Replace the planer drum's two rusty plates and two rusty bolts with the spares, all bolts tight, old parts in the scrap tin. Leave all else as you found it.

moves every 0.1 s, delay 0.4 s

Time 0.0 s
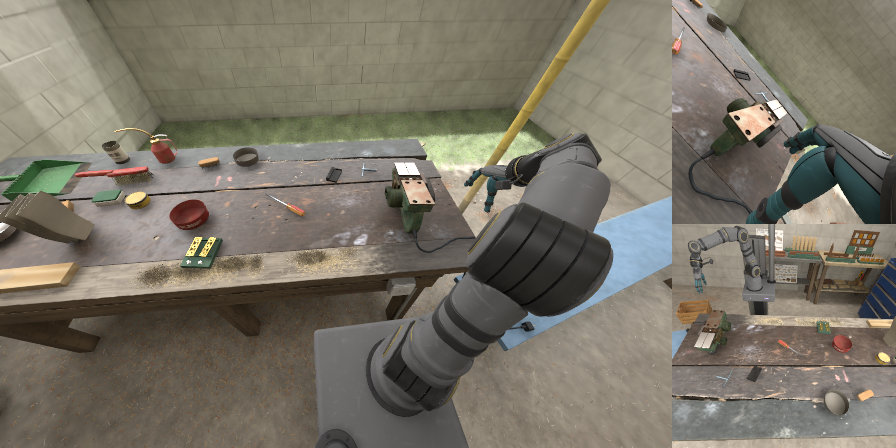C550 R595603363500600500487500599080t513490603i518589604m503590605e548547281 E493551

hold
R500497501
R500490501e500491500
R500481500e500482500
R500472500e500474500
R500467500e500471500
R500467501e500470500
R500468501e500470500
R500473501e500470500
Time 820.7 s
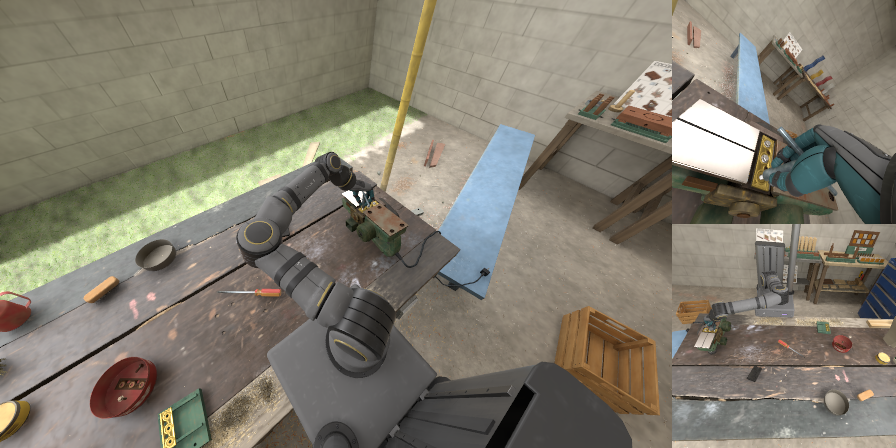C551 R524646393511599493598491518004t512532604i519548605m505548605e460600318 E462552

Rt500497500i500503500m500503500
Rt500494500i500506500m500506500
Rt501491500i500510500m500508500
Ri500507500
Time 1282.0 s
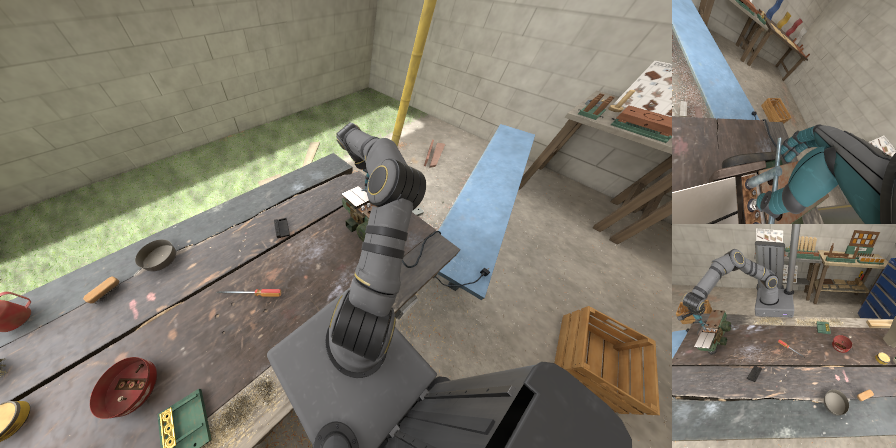C551 R535636401500600500598500482053t513507605i520572605m505572605e528571332 E462552

R500501500500415500500e545500459
R500500502501416500500
R501498504502418500500
R502495505503419501500
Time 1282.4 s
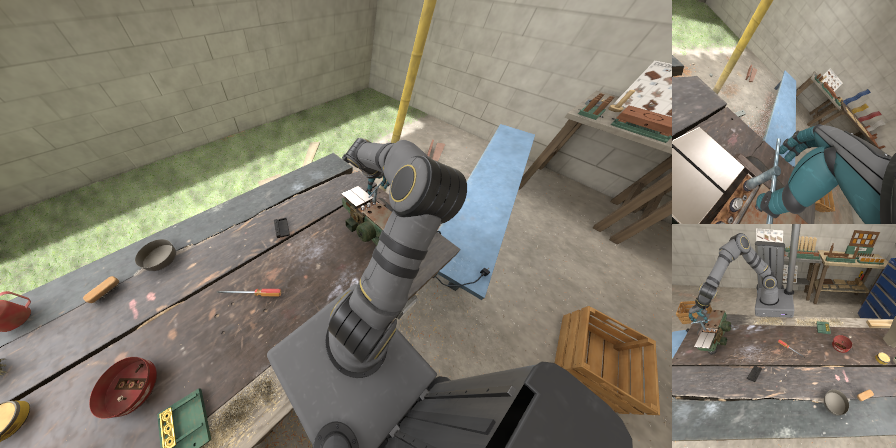C551 R536636401499600499576501565053t513507605i520572605m505572605e534558315 E462552

R503493505503418502500e574598505
R503495504502416503500e548597525
R502498503501415503500e518584545
R500501502500415503500
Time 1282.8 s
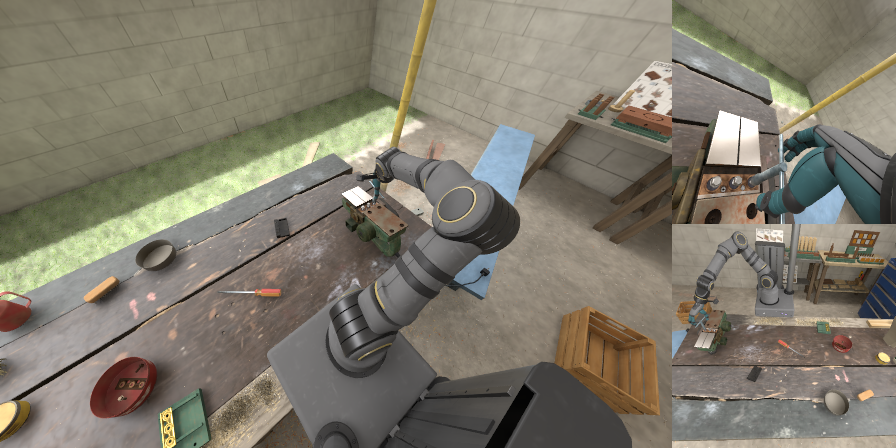C551 R535637401501600497499503600053t513507605i520572605m505572605e550561304 E462552

R497503500499433504500
R497503499499459504500
R498501498499500502500e502506500
R500498498499537501500
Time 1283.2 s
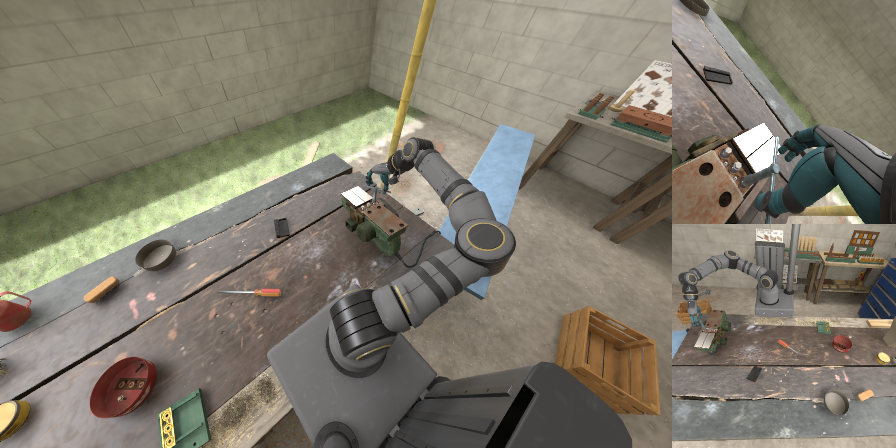C551 R536635402503600500424503564053t513507605i520572605m505572605e567587309 E462552

R501495498499564500500
R501492498500578500500
R499491497501583501500e483419453
R499491496502585501500e452405468
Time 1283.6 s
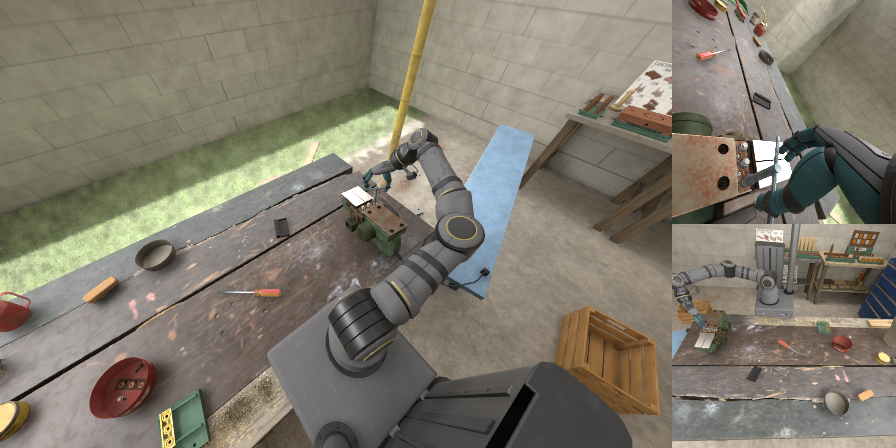C551 R535636402501600500405501531053t513507605i520572605m505572605e563597320 E462552

R498492496502585501500e424405485
R499491496502585501500e409419502
R499491498503586500500e414446515
R501490499503587499500e433474527
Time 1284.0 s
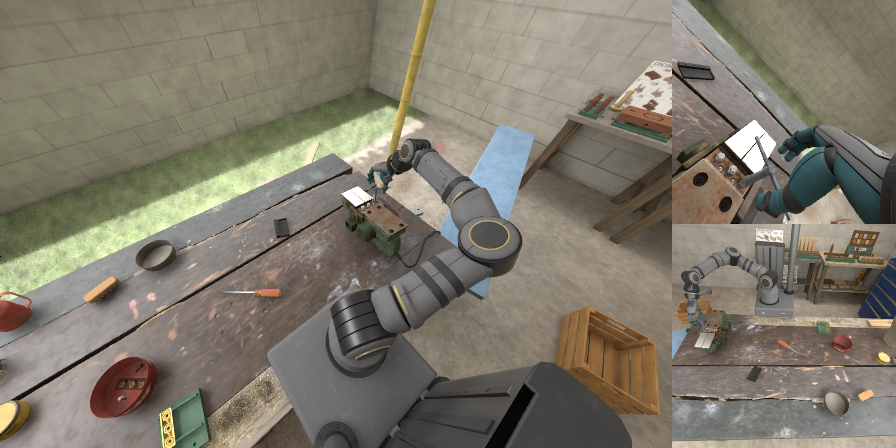C551 R536633402502600498454503589053t513507605i520572605m505572605e566583306 E462552

R501490500504587498500e455498539
R500492501503587497500e470516549
R498495500502587497500e477530558
R496498500500587497500e478542563
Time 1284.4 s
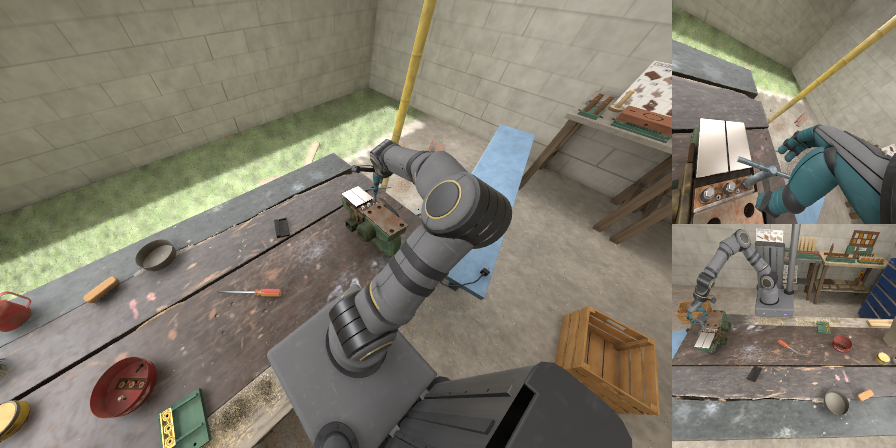C551 R535632400499600496539504592053t513507605i520572605m505572605e544557304 E462552

R495500499499587498500e477552564
R494501499498585498500e475561561
R494505498498566499500
R495510498498542499500
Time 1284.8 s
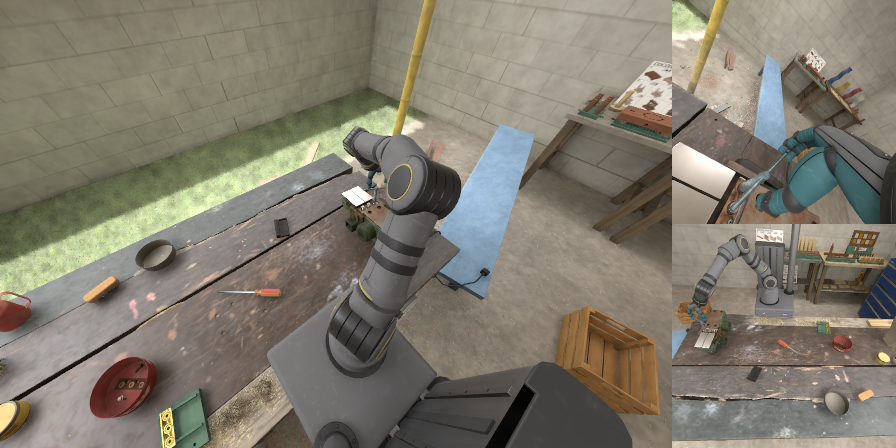C551 R536630401498600500596502527053t513507605i520572605m505572605e533559316 E462552

R497515497498520499500
R499517498499506499500
R500515499499482500500
R501509500500456500500
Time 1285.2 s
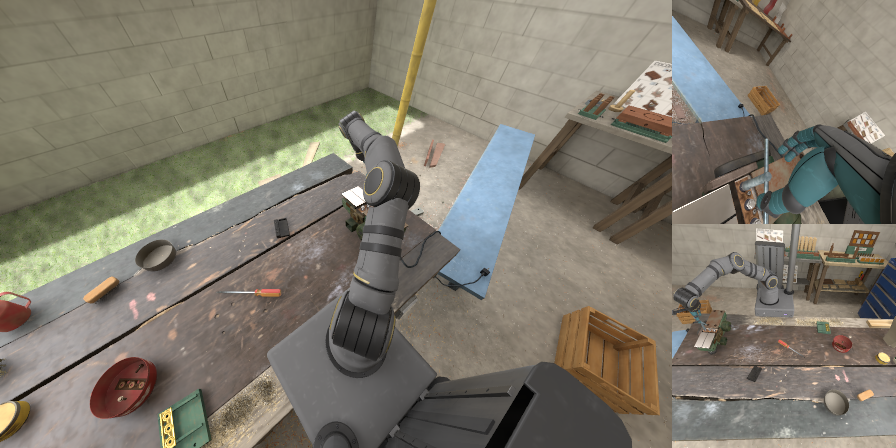C551 R535630401499600501585501448053t513507605i520572605m505572605e526574334 E462552

R501504500500434500500e518452459
R502500499500421500500e521448448
R501499498499416500500
R501499499499414499500
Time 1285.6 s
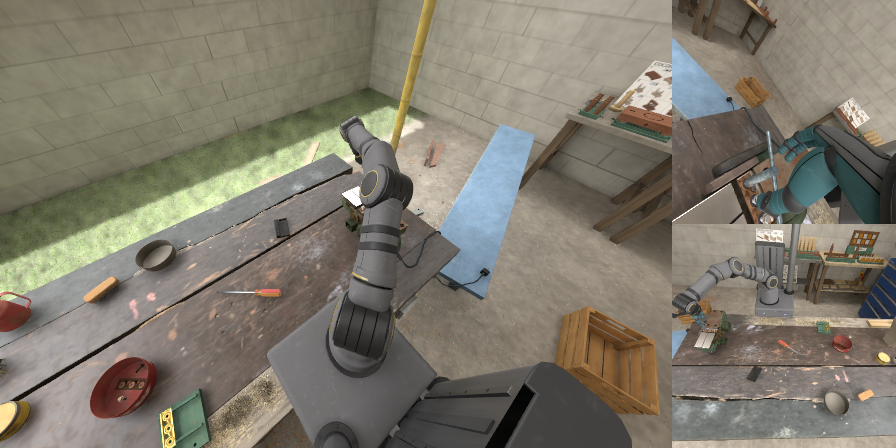C551 R535635401500600500584500445053t513507605i520572605m505572605e525579337 E462552

R500500499500414499500e520467443
R500501499500414500500
R500501500500415500500e541496457
R500500501500416500500
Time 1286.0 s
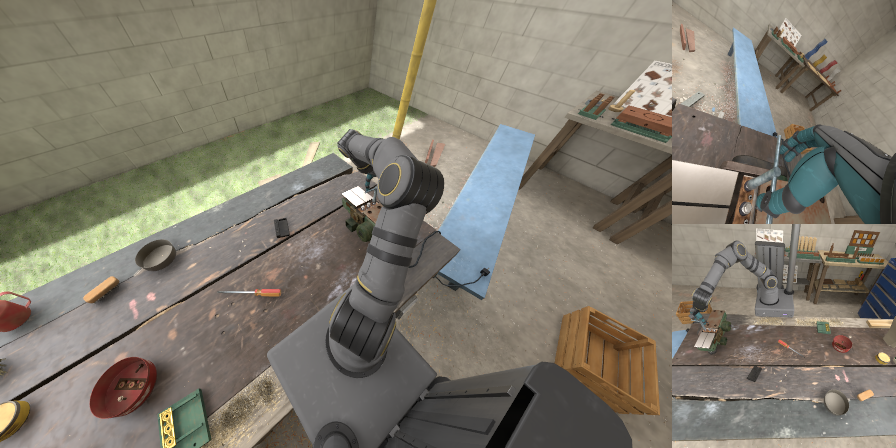C551 R536635401499600500598501521053t513507605i520572605m505572605e531564324 E462552

R501498503501418501500
R502495505502419501500e589578486
R503494506503418502500
R503494505503417503500
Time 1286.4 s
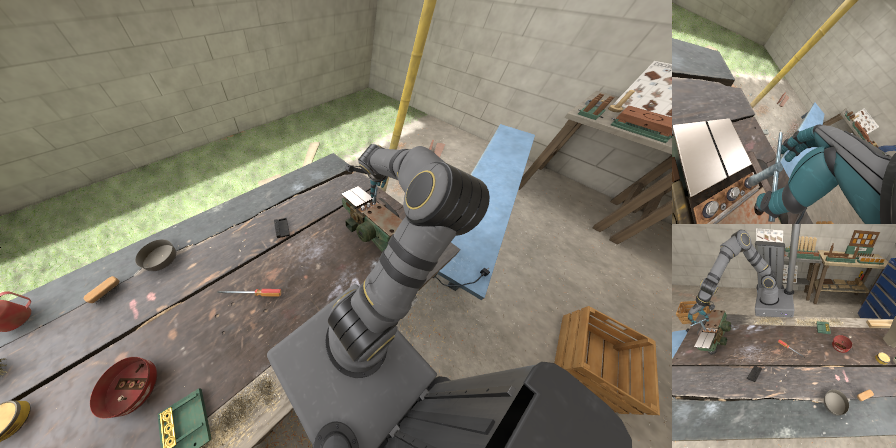C551 R535637401500600497545502589053t513507605i520572605m505572605e538556309 E462552

R502497503501415503500
R500500502500414503500
R498502500500428504500
R497503499499452504500
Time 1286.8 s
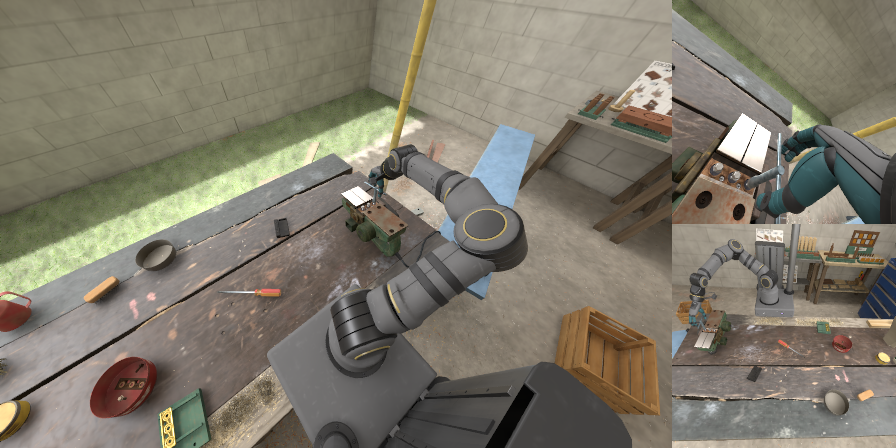C551 R535636402503600498462503593053t513507605i520572605m505572605e561573304 E462552

hold
hold
hold
hold
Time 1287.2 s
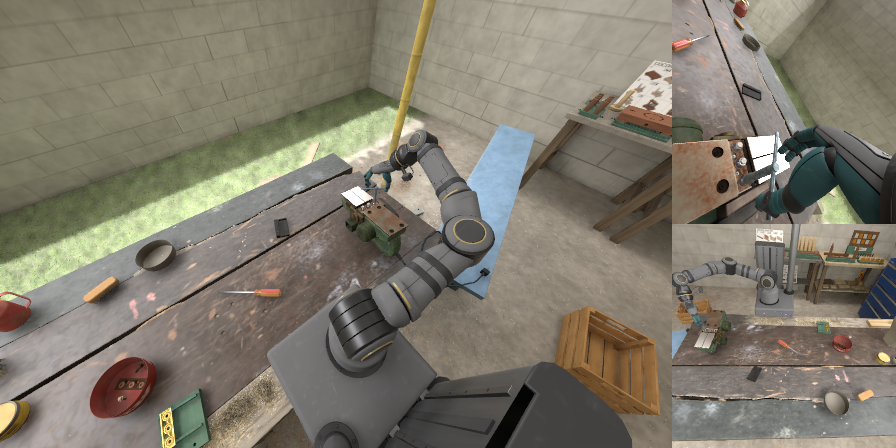C551 R536635402502600501406501535053t513507605i520572605m505572605e565594317 E462552

hold
R499500500500504500500
R500498501500525499500e515495476
R501497500500549499500
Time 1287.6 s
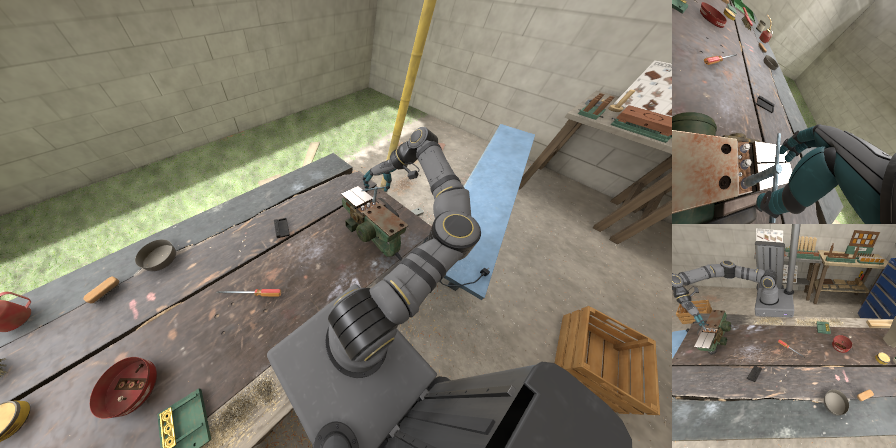C551 R535636402500600500402500522053t513507605i520572605m505572605e562597322 E462552

R501493499500570499500
R501491498501580500500
R499490497502584501500e478416454
R499491496502585501500e447404471
R498492496502585501500e420407488
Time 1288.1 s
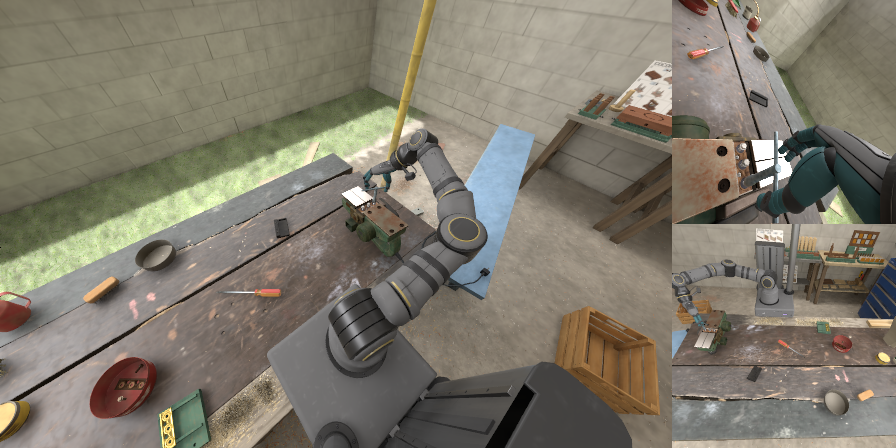C551 R535635402501600499408501539053t513507605i520572605m505572605e565596317 E462552

R499492496502585501500e409424504
R500491498503586500500e418452517
R500490499503586499500e438479529
R500491500503587497500e458502541
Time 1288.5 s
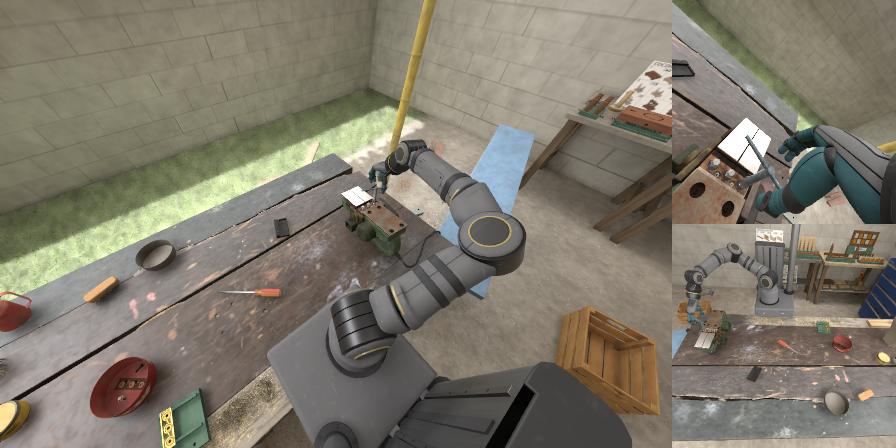C551 R536633402502600498469503595053t513507605i520572605m505572605e562574303 E462552

R499493500502587497500e471519552
R498496500501587497500e477532559
R496498500500587497500e478544563
R495500499499587497500e476554563
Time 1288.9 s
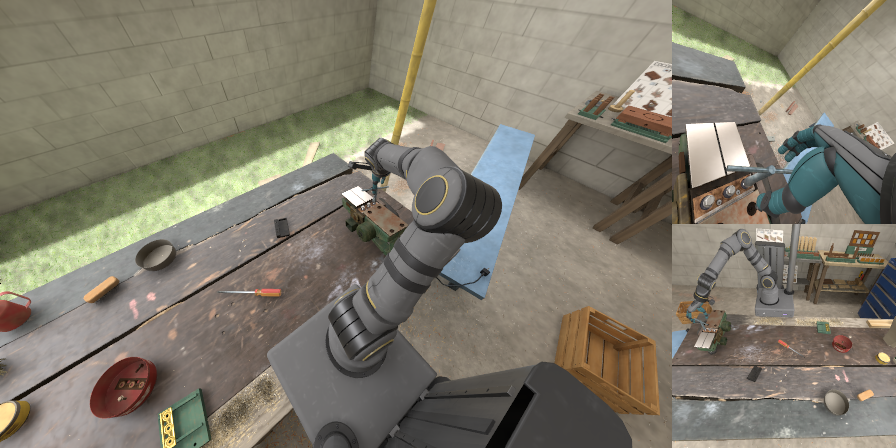C551 R536632400498600497553504585053t513507605i520572605m505572605e539555307 E462552

R494502499498582498500e475561559
R495506498498561498500
R496510498
R497515498498516499500
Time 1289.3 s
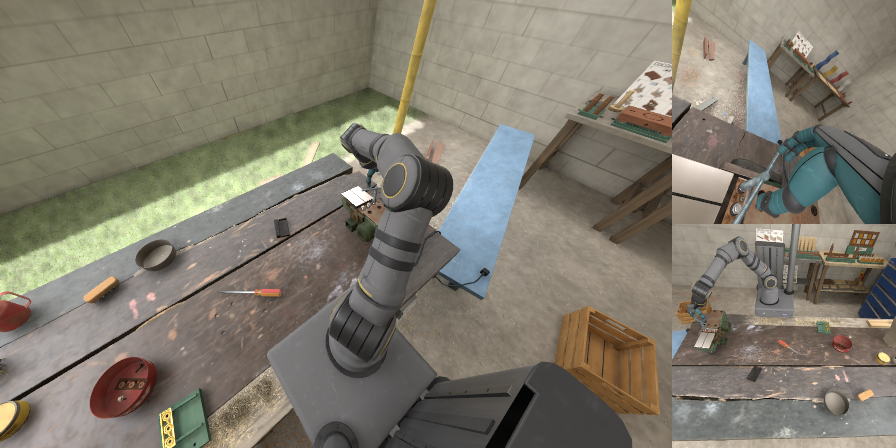C551 R536630401498600501599502511053t513507605i520572605m505572605e531562322 E462552

R499517498499502500500
R500514499499478500500
R501508500500452500500e515463471
R502503499500431500500e520450456
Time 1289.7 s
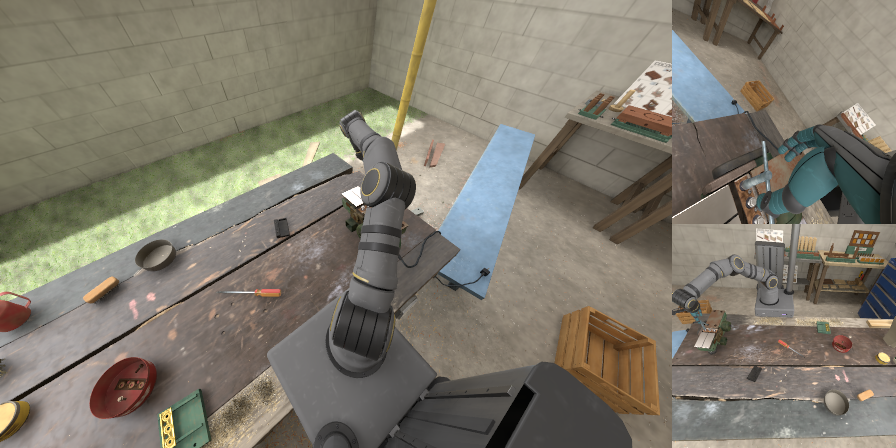C551 R535631401500600501582501443053t513507605i520572605m505572605e525577336 E462552

R501500499500420500500
R501499499500416500500e520452441
R500499499500414500500
R500500499499414499500e521469443
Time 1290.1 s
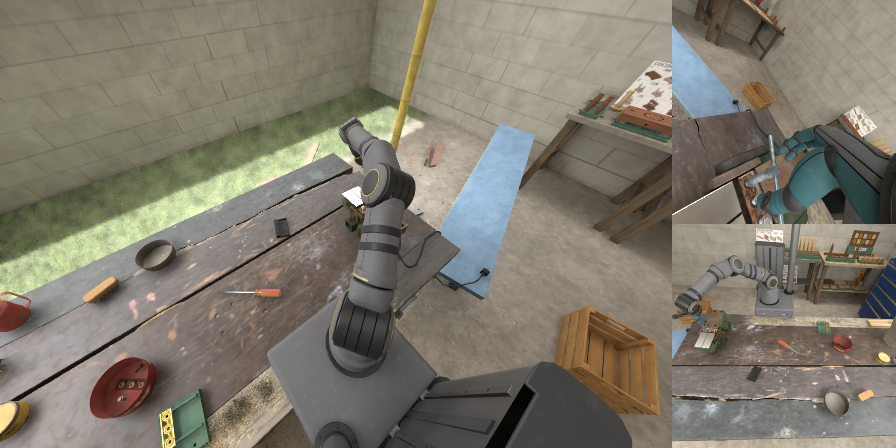C551 R535635401500600500589500454053t513507605i520572605m505572605e526575335 E462552

R500501499500414500500
R500501500500415500500e544500459
R500500501500416500500
R501497503502418501500
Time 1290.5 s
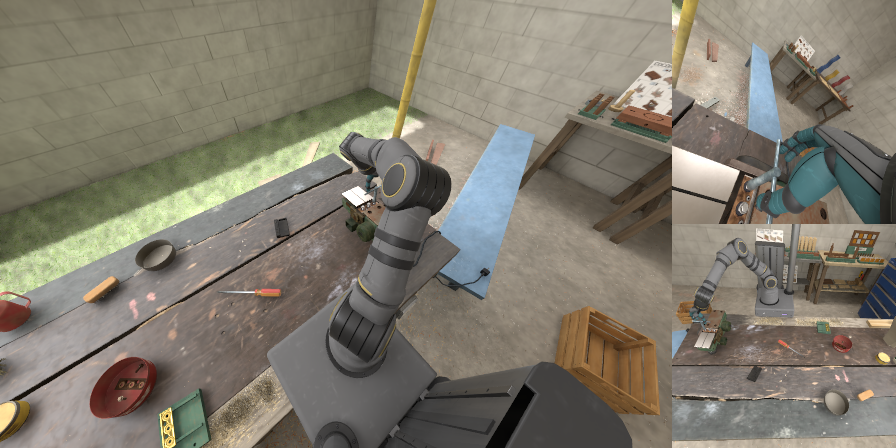C551 R536635401499600500593501536053t513507605i520572605m505572605e533560319 E462552

R502495505503419501500e588582489
R503494506503418502500
R503495505502416503500
R502498503501415503500
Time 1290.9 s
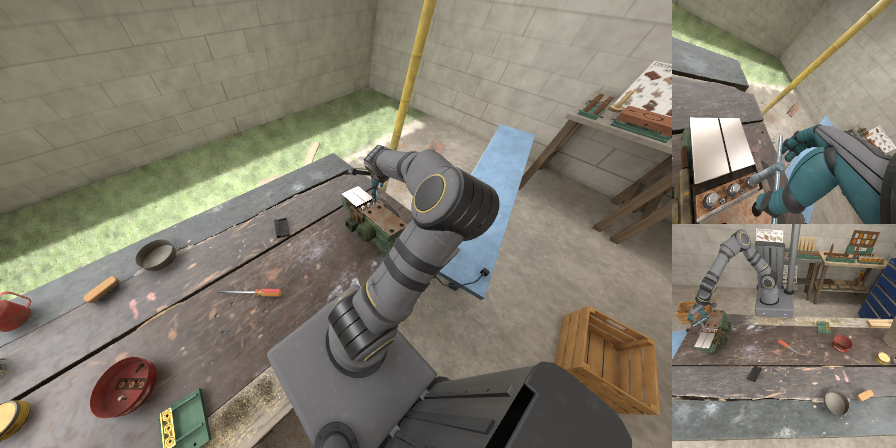C551 R535637400500600496531503595053t513507605i520572605m505572605e544558306 E462552

R499501501500415504500
R497502500500433504500
hold
R498501499499499502500e501507500
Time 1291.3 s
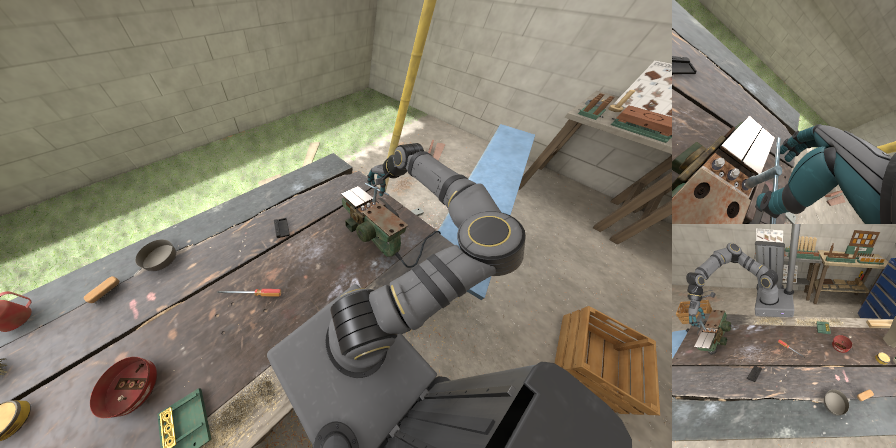C551 R535635402503600498449503586053t513507605i520572605m505572605e566582306 E462552

R500498499499537500500
R502495498499564500500
R501492497500578500500
R500491496501583501500e484420452
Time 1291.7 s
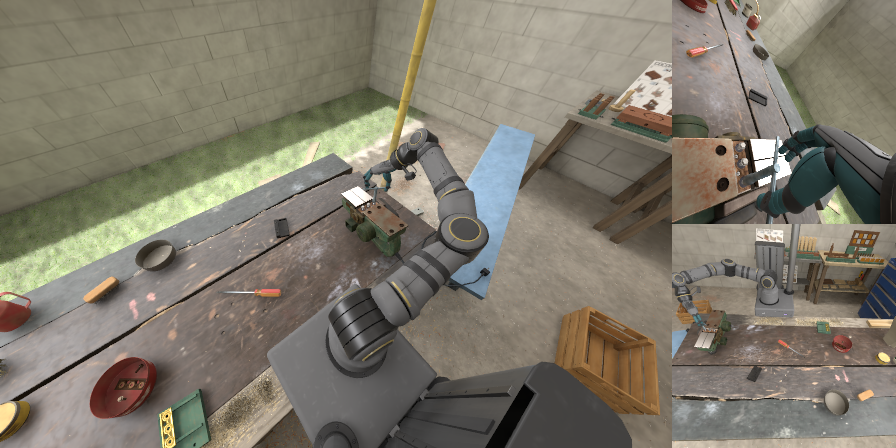C551 R535635402501600501404500528053t513507605i520572605m505572605e563596320 E462552

R499491496501585501500e453405467
R498492496502585501500e425405485
R498492497502585501500e409420502
R499491498503586500500e414446515
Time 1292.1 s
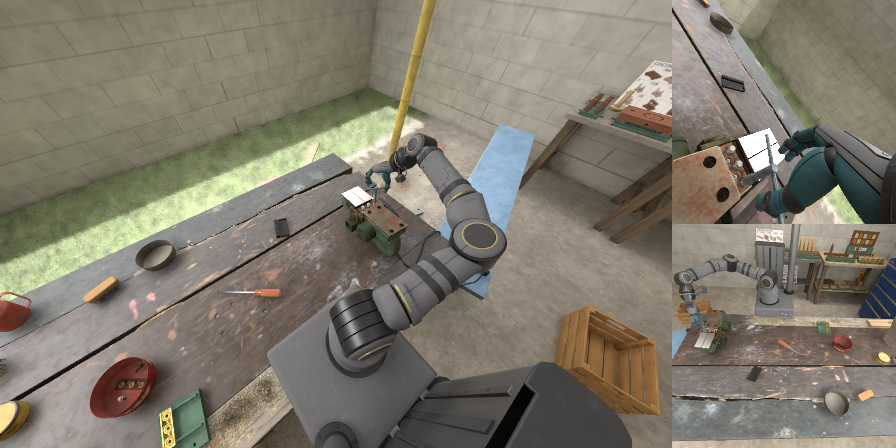C551 R536634402502600499428502569053t513507605i520572605m505572605e567589310 E462552

R501490499503587499500e433474527
R501490500504587498500e454497539
R500492501503587497500e469515550
R498495500502587497500e476529558
